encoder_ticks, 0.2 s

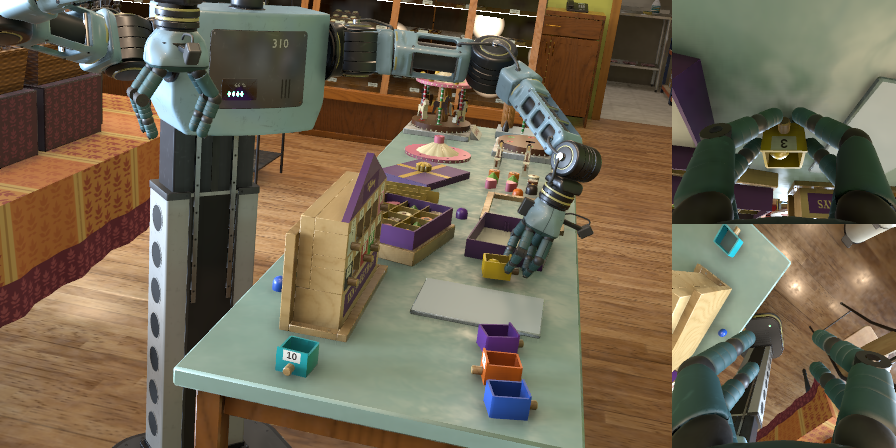R joints 120 63 -96 107 -71 106 -39, 423 -279 316, -1 0 -100, -10 -100 0, 54, tips 19 -35 131, 19 35 131, -19 35 131, -19 -35 131. L joints 95 61 -122 73 -62 74 -34, 461 391 35, -20 -25 -95, 79 -61 -1, 8, tips 19 15 128, 19 -9 126, -19 -29 131, -19 29 131. Torso joints 735. Base. Camera 1533 -707 582, -80 51 -32, 51 85 9
3412,2768,959,3265,1245,3256,1609,54,19,-35,131,19,35,131,-19,35,131,-19,-35,131,3126,2739,662,2881,1343,2895,1657,8,19,15,128,19,-9,126,-19,-29,131,-19,29,131,735,0,0,2048

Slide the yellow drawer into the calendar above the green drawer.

3411,2768,959,3264,1245,3256,1609,54,19,-35,131,19,35,131,-19,35,131,-19,-35,131,3132,2674,675,2807,1391,3017,1666,30,19,24,131,19,-23,131,-19,-21,131,-19,20,131,735,0,0,2048
